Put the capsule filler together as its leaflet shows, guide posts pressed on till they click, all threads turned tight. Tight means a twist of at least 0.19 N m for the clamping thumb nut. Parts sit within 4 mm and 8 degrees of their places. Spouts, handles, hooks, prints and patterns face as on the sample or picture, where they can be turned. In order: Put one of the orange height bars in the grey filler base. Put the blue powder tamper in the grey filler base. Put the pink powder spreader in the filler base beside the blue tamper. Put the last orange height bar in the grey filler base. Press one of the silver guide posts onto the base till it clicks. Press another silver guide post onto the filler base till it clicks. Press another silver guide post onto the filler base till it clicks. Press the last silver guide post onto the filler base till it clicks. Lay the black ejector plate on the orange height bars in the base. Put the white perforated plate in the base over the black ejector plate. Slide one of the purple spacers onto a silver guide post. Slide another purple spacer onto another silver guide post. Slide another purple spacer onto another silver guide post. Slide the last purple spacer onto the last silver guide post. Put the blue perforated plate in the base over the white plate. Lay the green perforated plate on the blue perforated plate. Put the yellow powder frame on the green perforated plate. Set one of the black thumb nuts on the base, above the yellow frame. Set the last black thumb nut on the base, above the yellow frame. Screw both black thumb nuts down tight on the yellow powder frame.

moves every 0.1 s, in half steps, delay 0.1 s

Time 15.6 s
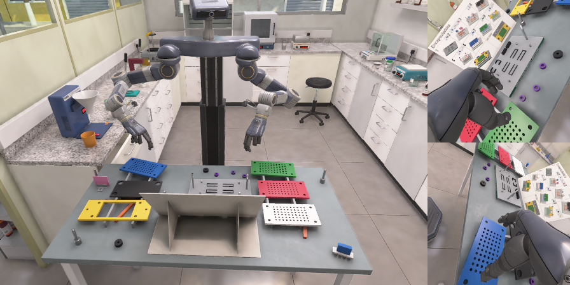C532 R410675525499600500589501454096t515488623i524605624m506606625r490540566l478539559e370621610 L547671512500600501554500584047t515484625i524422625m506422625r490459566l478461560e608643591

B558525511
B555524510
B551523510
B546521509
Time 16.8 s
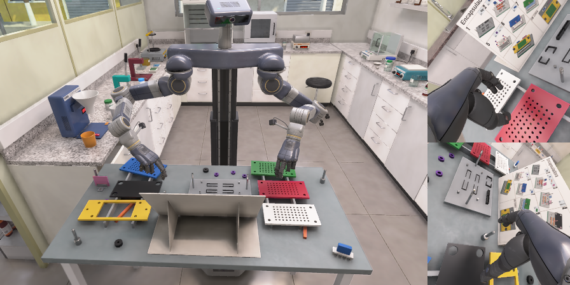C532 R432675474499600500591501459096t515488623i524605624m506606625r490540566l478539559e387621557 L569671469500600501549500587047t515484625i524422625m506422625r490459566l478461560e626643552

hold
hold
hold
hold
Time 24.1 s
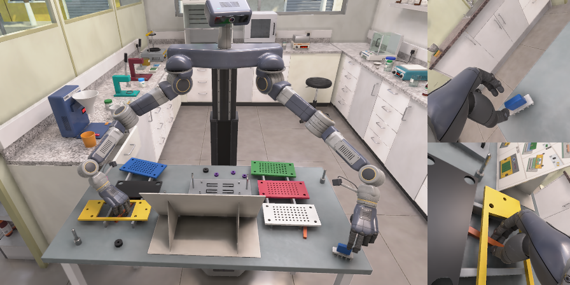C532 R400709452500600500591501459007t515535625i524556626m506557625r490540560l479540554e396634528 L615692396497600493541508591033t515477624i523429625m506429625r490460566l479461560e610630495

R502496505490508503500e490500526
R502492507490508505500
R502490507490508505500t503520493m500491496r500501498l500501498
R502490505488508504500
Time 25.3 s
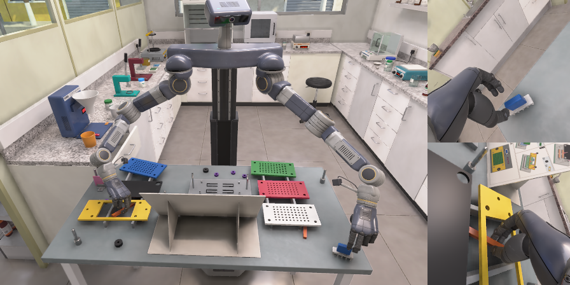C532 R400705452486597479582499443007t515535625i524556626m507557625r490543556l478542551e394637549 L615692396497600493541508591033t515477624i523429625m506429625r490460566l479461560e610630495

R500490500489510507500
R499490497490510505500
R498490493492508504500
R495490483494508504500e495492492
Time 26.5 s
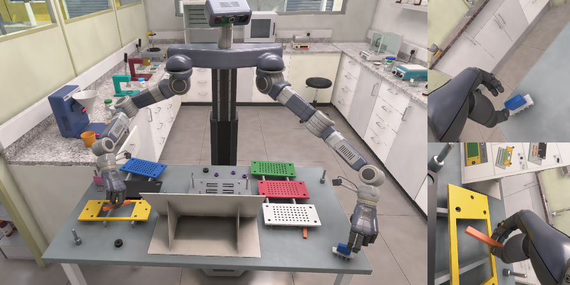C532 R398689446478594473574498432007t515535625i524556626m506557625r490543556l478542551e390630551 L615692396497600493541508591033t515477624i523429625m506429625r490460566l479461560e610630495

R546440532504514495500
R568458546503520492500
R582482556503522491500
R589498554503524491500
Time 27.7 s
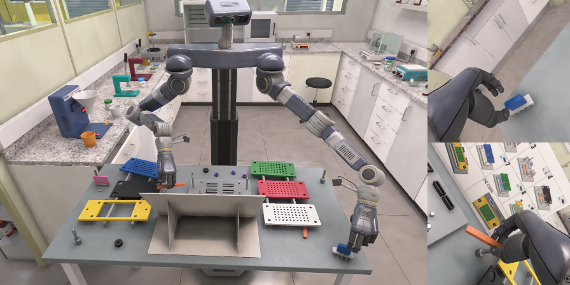C532 R455687468488599492529496404007t515535625i524556626m506557625r490543556l478542551e404651557 L615693396497600493541508591033t515477624i523429625m506429625r490460566l479461560e610630495

R599518521503524492500
R599518521503526491500
R599518521503526491500
R599520521503524491500
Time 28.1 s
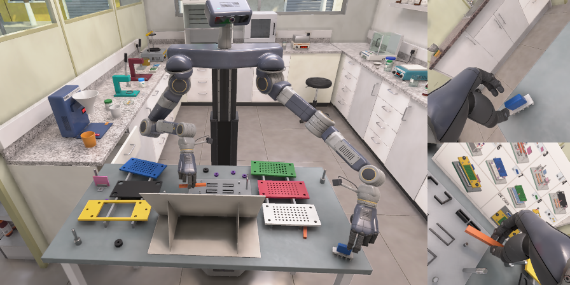C532 R478691473493600496510497401007t515535625i524556626m506557625r490543556l478542551e421665550 L615693396497600493541508591033t515477624i523429625m506429625r490460566l479461560e610630495

R599520521503524491500
R592520521505524493500
R582524520503520492500
R555532514502514494500
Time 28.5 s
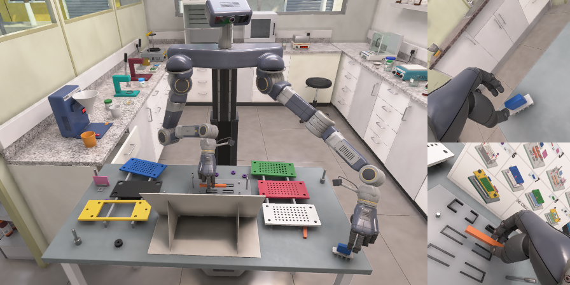C532 R499696477499600500493500400007t515535625i524556626m506557625r490543556l478542551e444674550 L615693396497600493541508591033t515477624i523429625m506429625r490460566l479461560e610630495

R525536507
R505524504
hold
R497500501499500497500
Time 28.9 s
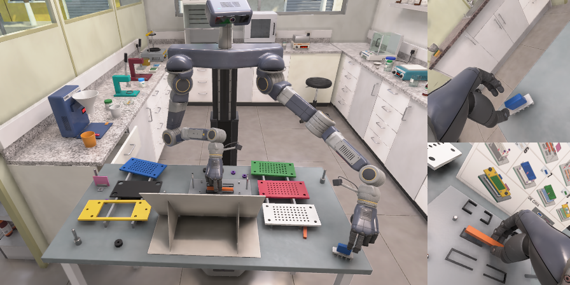C532 R502701478500600501490501401007t515535625i524556626m506557625r490543556l478542551e445674550 L615693396497600493541508591033t515477624i523429625m506429625r490460566l479461560e610630495

R499498502
hold
hold
hold
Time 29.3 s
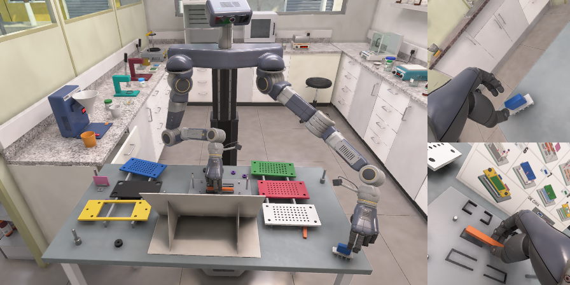C532 R502701478501600500490500401007t515535625i524556626m506557625r490543556l478542551e444674550 L615693396497600493541508591033t515477624i523429625m506429625r490460566l479461560e610630495

hold
R495498502
hold
hold
hold
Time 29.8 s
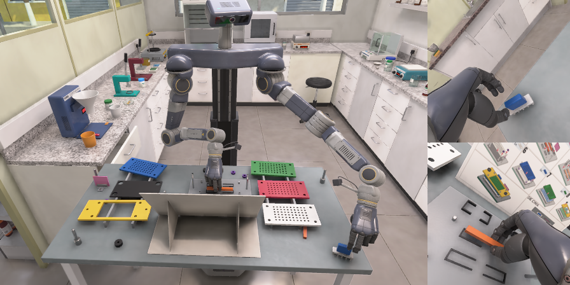C532 R502701478501600500490500401007t515535625i524556626m506557625r490543556l478542551e443674550 L615693396497600493541508591033t515477624i523429625m506429625r490460566l479461560e610630495

R499502504502500501500
R499506504
R499508504503498499500
R499510504503496499500
R497508503503498499500
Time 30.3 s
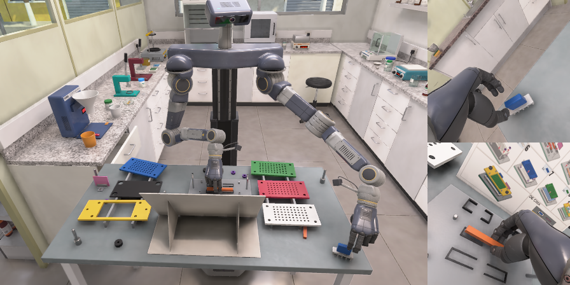C532 R502702479501600502491502400007t515535625i524556626m506557625r490543556l478542551e443674550 L615693396497600493541508591033t515477624i523429625m506429625r490460566l479461560e610630495

R497506503
R497506503
R497506501e504500506
R497508501
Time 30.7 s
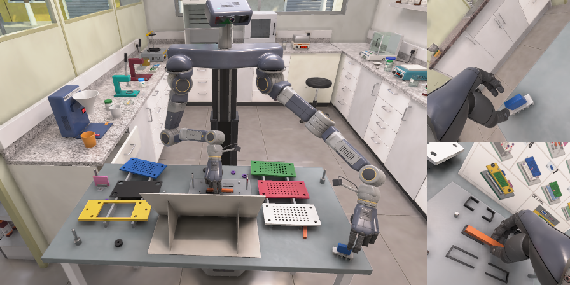C532 R502704479501600503491503400007t515534625i524556626m506556625r490543556l478542551e443674550 L615693396497600493541508591033t515477624i523429625m506429625r490460566l479461560e610630495

R497512503
R497500501
R497498503t502521493m499494498
hold
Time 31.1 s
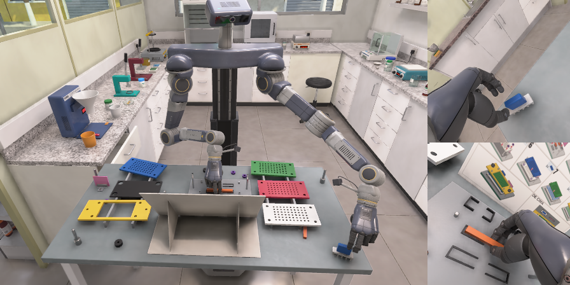C532 R502704478501600503491503400007t515534625i524556625m506556625r490543556l478542551e443674550 L615693396497600493541508591033t515477624i523429625m506429625r490460566l479461560e609630495

hold
hold
hold
Rt502516495i498492498m500494498 L486508510
Rt501505499i499497499m500498499 L476520513
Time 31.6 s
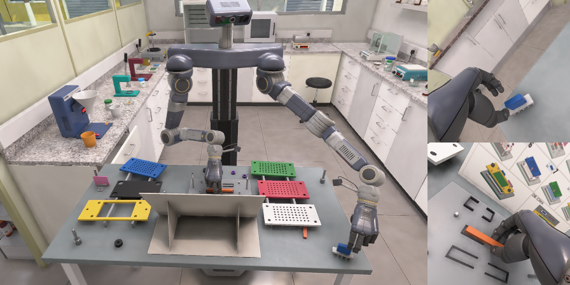C532 R502704479501600503491503400007t515534625i524556626m506557625r490543556l478542551e443674550 L615693396497600493541508591033t515477624i523429625m506429625r490460566l479461560e610631496

Rt500499500i500501500m500501500 L481528512
Rt500498500i500502500m500502500 L488530509
Rt500497500i500503500m500504500 L494528504
Rt500497499i500504499m500505500 L497524503
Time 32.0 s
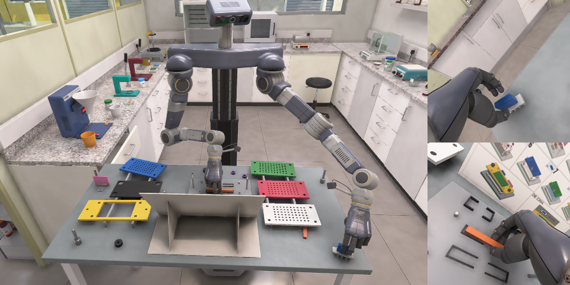C532 R502704479501600503491503400011t515532625i524558626m506558625r490543556l478542551e443674550 L612699398497600493541508591033t515477624i523429625m506429625r490460566l479461560e608635497

Rt500494499i500509499m500510500r500498504l501499504 L497512503
Rt500496499m500506500l500499503 L499502504
Rm500504501r500498507l501498506
Rr500499504l500499503 Lt500496500i500504500m500503500
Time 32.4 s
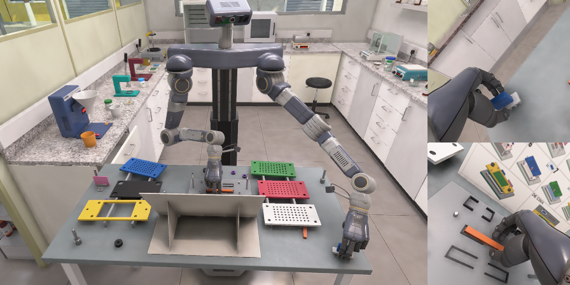C532 R501704479501600503491503400025t515527624i524566625m506566625r490541559l478541554e443674550 L612702398497600493541508591033t515477624i523429625m506429625r490460566l479461560e607635496

Rr500500504l500500503 Lt500495500m500504500
Rr500500502l500500502 Lt500495500i500504500
Rr500500502 Lt500496500i500505500m500504500
Rt500501500r500500502 Lt500496500m500504500
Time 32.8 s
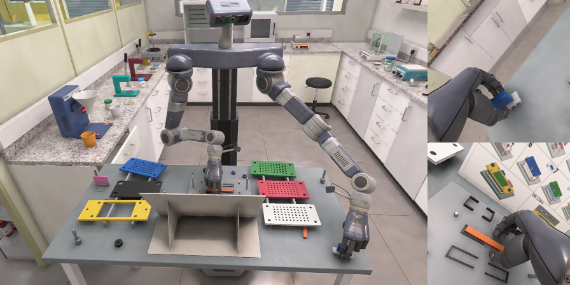C532 R502704479501600503491503400026t515527624i524567625m506567626r490541564l478540558e443674550 L612702398497600493541508591024t515473624i523434625m506433625r490460566l479461560e607635496

Rl501500501 Lt500496500i500505500m500504500
Rr500499501 Lt500496500i500505500m500504500
Lt500496500i500505500m500504500
Rl500500501 Lt499496500i500505500m500504500
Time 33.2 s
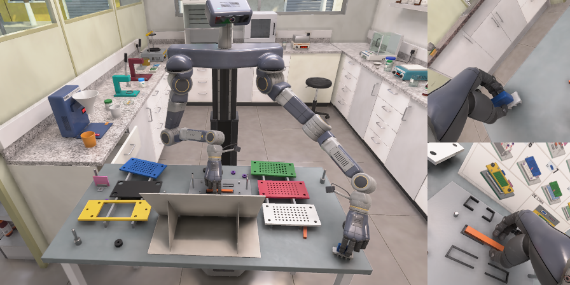C532 R502704479501600503491503400025t515527624i524567625m506567626r490540566l479539559e443674550 L612702398497600493541508591014t516468624i523439625m506438625r490460566l479461560e607635496

Lt499496500i500501500m500504500
Lt500501500m500502501
Lt501493498i499504499m500502499r500500499
Lt502487495i499508497m500505497r500500497l500500498
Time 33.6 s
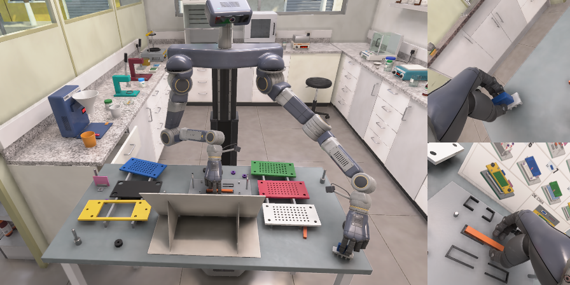C532 R502704479501600503491503400025t515527624i524567625m506567626r490540566l479539560e443674550 L612702398497600493541508591012t515468625i524441626m506440626r490460566l479461560e607635496

Lt502481493i499510496m499507496
Li499509497r500500497l501500497
Lr500500497
Li498509497m500507497l501499497
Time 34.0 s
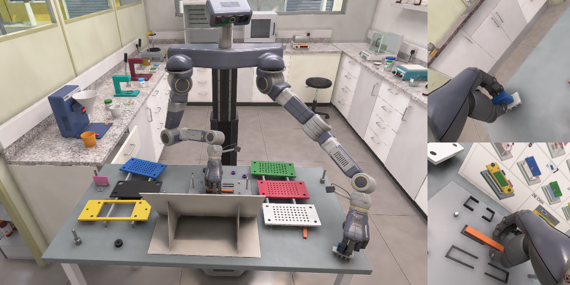C532 R502704479501600503491503400025t515527624i524567625m506567626r490540566l479539560e443674550 L612702398497600493541508591009t515465624i524442625m506441625r490460563l479461557e607635496

Lt501484495r500500497
hold
Lr500500497l500500498
hold
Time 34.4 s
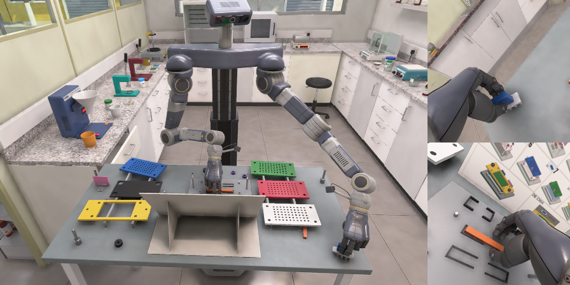C532 R502704479501600503491503400025t515527624i524567625m506567626r490540566l479539560e443674550 L612702398497600493541508591009t515466624i524442625m506441625r490460560l479460554e607635496

L497496501
L497494501t502483494r499499498l500499498
hold
L497496503
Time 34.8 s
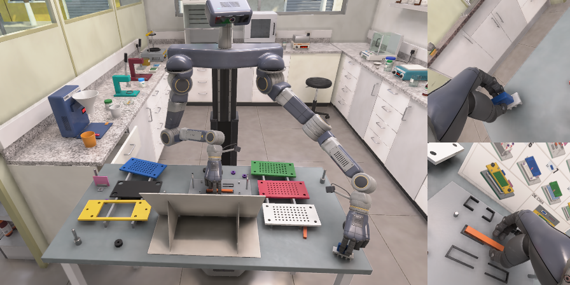C532 R502704479501600503491503400025t515527624i524567625m506567626r490540566l479539560e443674550 L612702397497600493541508591009t515466624i524442625m506441625r490459557l479459552e607635496

hold
Lr500498499l500499499
R496488500 L497486503
R488468498 L496464505
R475450493 L487446512500498500500
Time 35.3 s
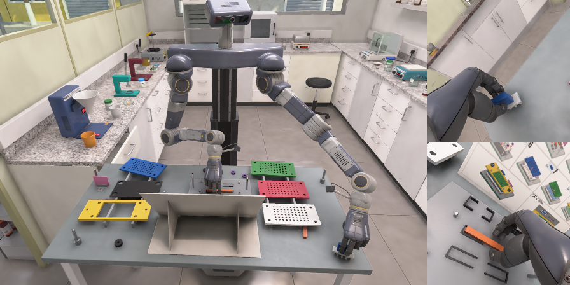C532 R501702478501600503491503400025t515527624i524567625m506567626r490540566l479539560e444674551 L611700397497600493541508591009t515466624i524442625m506441625r490457556l478458551e609635498

R457442484 L467440526500496500500e545500546
R444438477 L447446540500494500500e546504555
R432434475500498500500 L427466554500492500500e536514558
R421436477e620500527 L411486561499492502500e524522556
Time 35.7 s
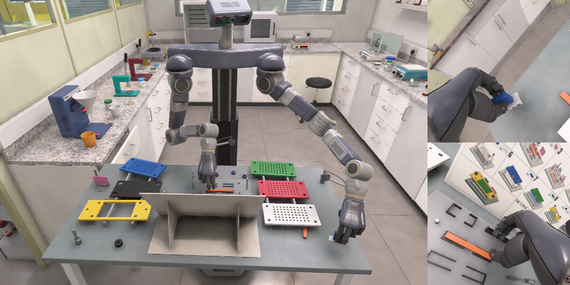C532 R492689474502600503492503400025t515528624i524567625m506567626r490540566l479539560e455675555 L604689403498600492538508592009t515466624i524442625m506441625r490457556l478458551e619636510

R410448484499496502500e598496511 L406496564499492502500e514524550
R407464491497492501500i500499501e556496493 L414496560499490502500e507522539
R422484499497492501500e505500493 L430496547499492502500
R438498505499494502500i500499500e462504499 L445496535502494501500
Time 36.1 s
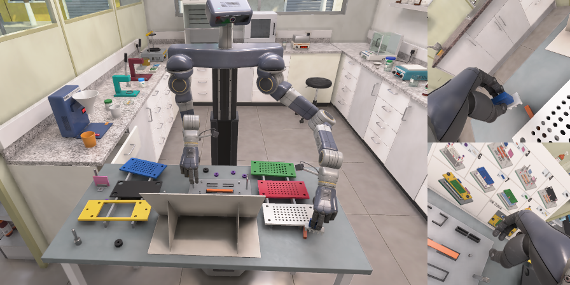C532 R473679470502600503495503400025t515528624i524567626m506567626r490540566l479539560e468675556 L585688416497600491531509595009t515466624i524442625m506441625r490457556l478458551e621641519

R446502508499494502500e448504502 L454498532502496501500
R443504509500494500500m500499500e494500504 L453498536500496500500
R424508515500492500500e537496503 L435498549500494500500
R405514521500490500500e522498498 L418498560502490501500
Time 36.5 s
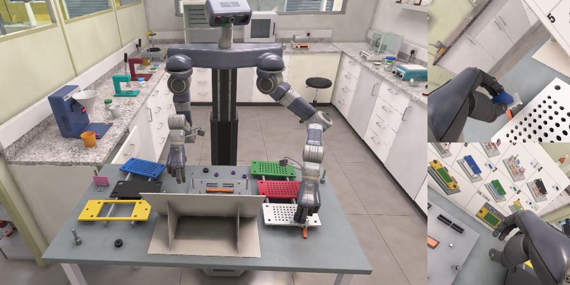C532 R460680471501600503500503400024t515527624i524566625m506566626r490540566l479539560e466675556 L574688424498600491527509596009t515466624i524442625m506441625r490457556l478458551e619645523

R394516521498488499500e476504495 L410500565502490501500
R391516519499488502500t500501500m500499500e446504497 L408498564500490500500
R391516519499488502500e437502498 L409498562500490500500
R392514520500488500500e434498499 L411498563500490500500
